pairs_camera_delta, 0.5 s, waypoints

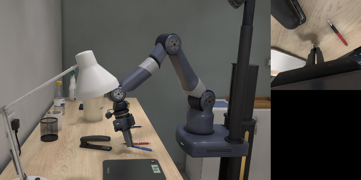R -25 234 1115, 26 96 6, 38 -16 91, 8. Camera 1365, 4 -98 -19

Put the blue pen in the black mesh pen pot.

position x=-132 y=-128 z=+18 rotation rx=+7.0 ry=-10.1 rz=+31.8 grip=-8
